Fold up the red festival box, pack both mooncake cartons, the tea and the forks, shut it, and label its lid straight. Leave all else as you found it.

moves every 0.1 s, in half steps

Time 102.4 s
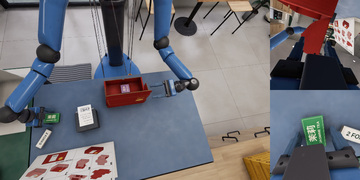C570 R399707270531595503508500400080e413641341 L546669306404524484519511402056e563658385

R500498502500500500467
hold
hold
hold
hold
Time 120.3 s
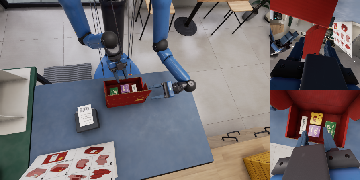C570 R503671323528581449413500451042e442674395 L546678306404524484519511402056e563665385

R500544500e497542504 L500544500e500540500
R500536500e502540498 L500536502e500540500
R500522500e507536493 L500522500e500538500
hold
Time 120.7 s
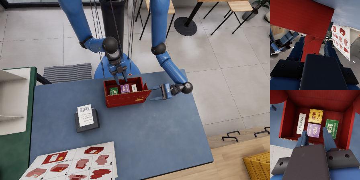C570 R503679323529581449413500451042e442682395 L546685307404524484519511402056e563674385

hold
hold
hold
hold
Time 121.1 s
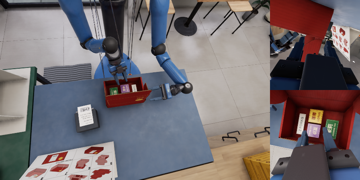C570 R503678323529581449413500451042e442683395 L546685306404524484519511402056e563675385

R510470488505508483505 L516462489487498492500
R521438473512514466516 L537430474474496487509
R524426470516516458500 L560444460467496490500
R522424469516514458527 L574476450464498498524
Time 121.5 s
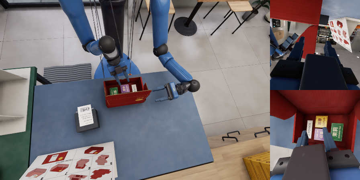C570 R507668319541577452411522460048e448682387 L554675301406527478521493403056e567672382

R517422471516512458500 L574490440457500502500
R513420472518512458520 L556496437448506505535
R505420470520514459500 L506500452445512500500
R495420471520514459512 L456502472446516496507
